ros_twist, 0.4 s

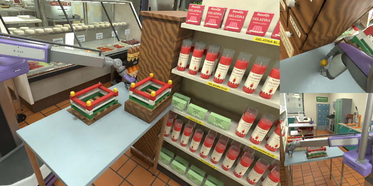R 725 565 16, 0 0 -100, 97 26 0, 18, tips 15 22 122, 15 73 123, 6 36 86, -9 31 78, -18 32 70. Base. Camera 1187 -494 656, -29 81 -50, 92 39 9

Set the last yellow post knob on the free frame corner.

twist: {linear: {x: 0.000, y: 0.000, z: 0.000}, angular: {x: 0.00, y: 0.00, z: 0.00}}
gripper: {position: 0.011}
thumb: {thumb_x: 0.000, thumb_y: 0.013, thumb_z: 0.000}
index: {index_x: 0.001, index_y: -0.008, index_z: 0.000}
middle: {middle_x: 0.000, middle_y: 0.000, middle_z: 0.000}
ring: {ring_x: 0.000, ring_y: 0.000, ring_z: 0.000}
little: {little_x: 0.000, little_y: 0.000, little_z: 0.000}
cmd_vel: {linear: {x: 0.000, y: 0.000}, angular: {z: 0.000}}
